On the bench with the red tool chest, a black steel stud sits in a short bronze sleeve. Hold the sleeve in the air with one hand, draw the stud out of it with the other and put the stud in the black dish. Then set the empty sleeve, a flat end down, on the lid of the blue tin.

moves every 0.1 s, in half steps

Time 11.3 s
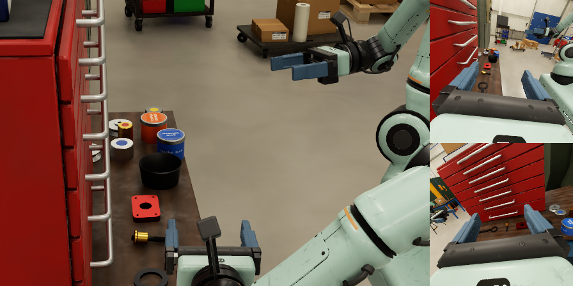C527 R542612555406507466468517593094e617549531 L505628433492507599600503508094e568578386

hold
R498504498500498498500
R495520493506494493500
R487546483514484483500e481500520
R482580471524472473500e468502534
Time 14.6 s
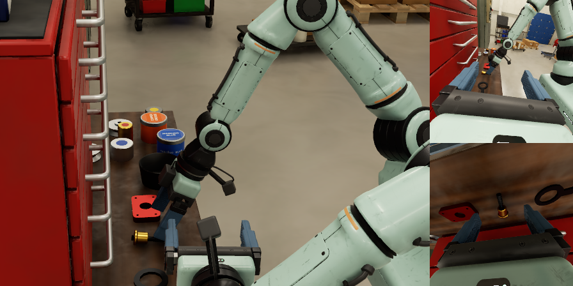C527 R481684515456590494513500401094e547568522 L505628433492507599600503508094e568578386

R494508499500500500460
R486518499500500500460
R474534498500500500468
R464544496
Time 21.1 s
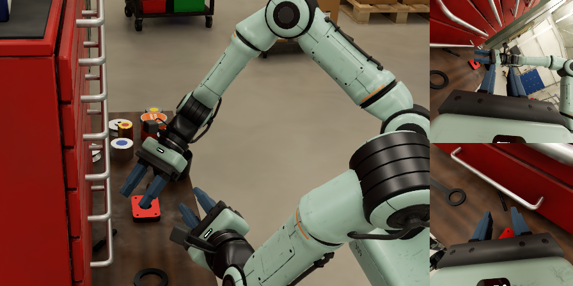C527 R466679526447566447422487561041e543581548 L498644476462499592562426525027e556584396

R476546489471528492500
R482536488480518496500
R486524489488512497500
R493514494
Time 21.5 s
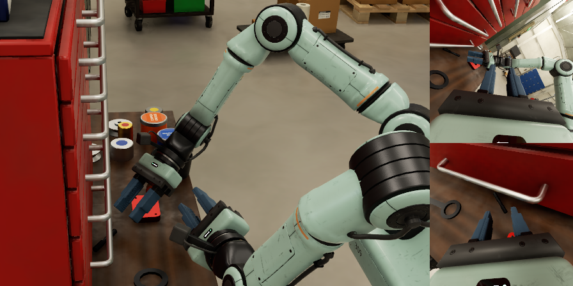C527 R463686524442560445431499572041e539589550 L498644476462499592562426525027e556584396

hold
hold
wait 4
R498500498
hold
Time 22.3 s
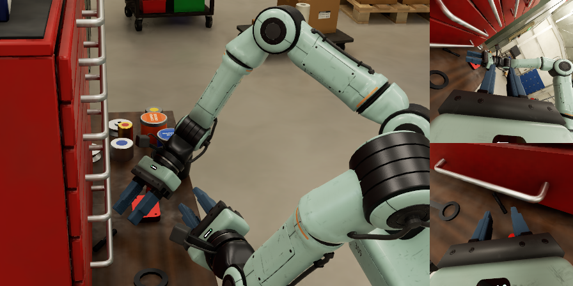C527 R462687523442560445432500573041e538589550 L498644476462499592562426525027e556584396

hold
R497502497
R493506492
R486514487
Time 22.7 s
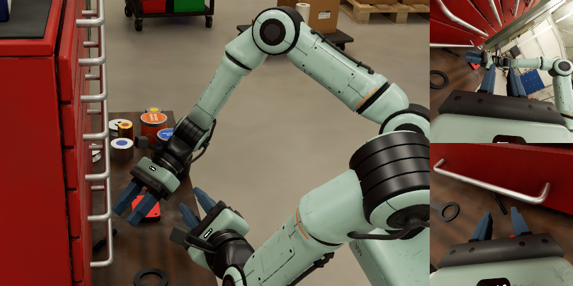C527 R462687523442560445431500573041e538590550 L498644476462499592562426525027e556584396

R481520482
R478524479
R478526479
R481522482
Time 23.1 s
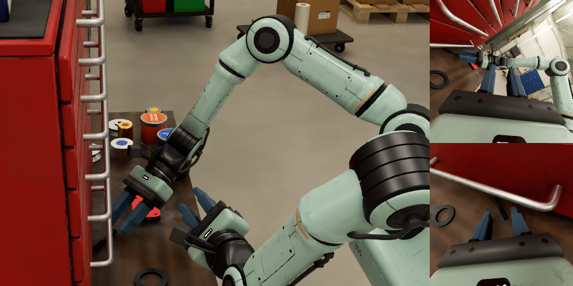C527 R458691519442560445431500573041e535594549 L498644476462499592562426525027e556584396

R487520485
R490514490
R493510494
hold
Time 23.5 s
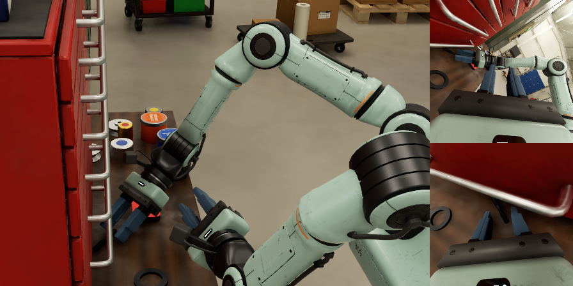C527 R456693517442560445431500573041e533597548 L498644476462499592562426525027e556584396

hold
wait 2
R500502500500500500460
R500502500500500500460
R500502500500500500467
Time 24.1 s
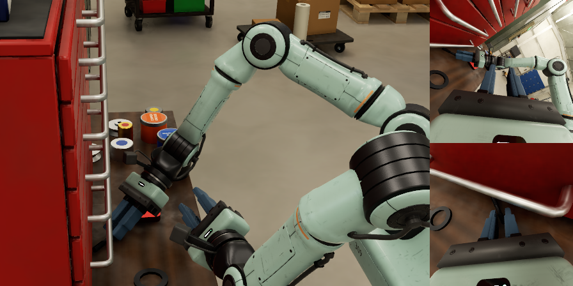C527 R456693517442560445431500573011e533597548 L499644476462499592563426525027e556584396

hold
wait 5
R502500502
R505498507
R512490513
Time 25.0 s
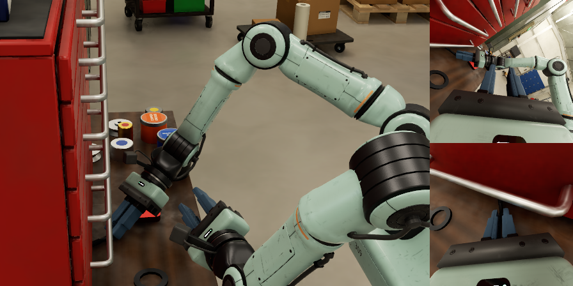C527 R457693518442560445431500573011e533597548 L498644476462499592562426525027e556584396

R517482518
R525472524 L499502504501500496500
R532466530 L496506507502500492500
R540456533500496502500 L491514514503500486500
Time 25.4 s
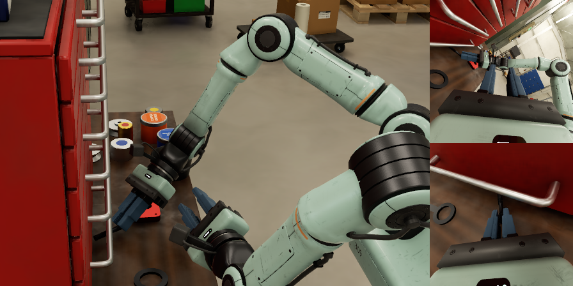C527 R460690521442560445431500573011e537592550 L498644477462499592561425524027e555584396

R546452534500492502500 L487522522506500481500
R549448527500480502500 L481532531508498473500
R551450517499470504500 L478538536510498465500
R552456505499460504500 L473542541511498459500
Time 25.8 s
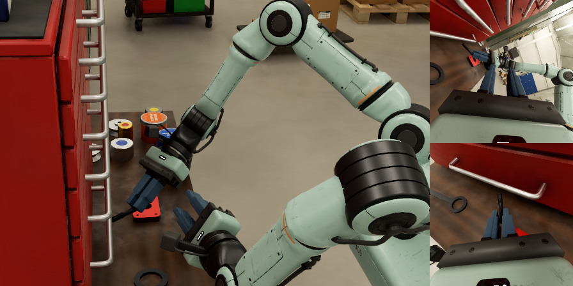C527 R469681526446559440425499566011e542585552 L495649481462501592550416521027e551588399

R548460496499454506500 L472544543511498457500
R541466489499450506500 L472544545511498457500
R536470485498450508500 L472546545509498457500
R534472483498450508500 L474546545509498457500
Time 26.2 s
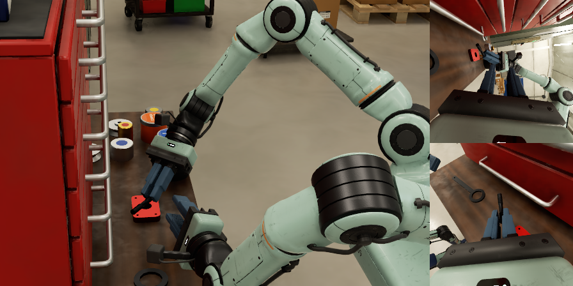C527 R476675525462557427410496543011e544584552 L491657489462504592527405515027e546595403

R534474483498452508500 L474544545511498459500
R532476484499454506500 L475542542510498461500
R530478486499458506500 L477538538510498463500
R525482489499464506500 L481534533507500469500
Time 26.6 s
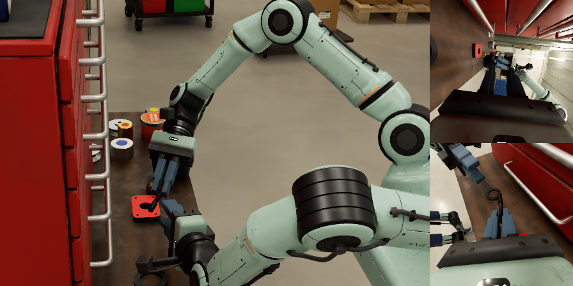C527 R482670522481556419402492517011e542585552 L486664496462508592503401509027e541602408

R521484490499470504500 L484528527506500475500
R516488493500478502500 L488520520504500482500
R509492496500486502500 L491512512503498488500
L497506505
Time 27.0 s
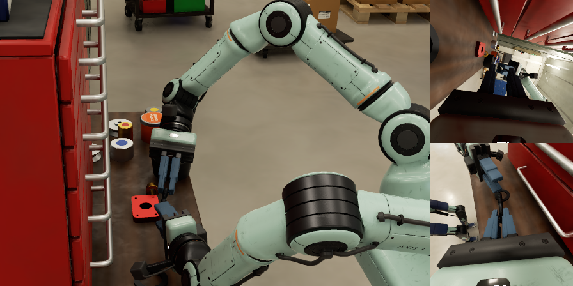C527 R485668521493555417401490502011e541586551 L484668500463510593491401507027e539606411

L500502502501500496500
hold
hold
hold
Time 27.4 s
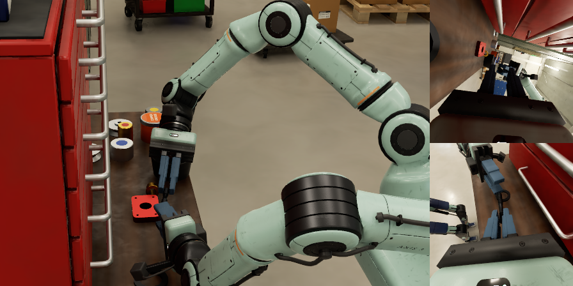C527 R485668521493555417401489501011e541586551 L484668501463510593489401506027e539606411

L498500502500494502500
L495500503500488502500
L492500507502476502500
L492500508502466502500
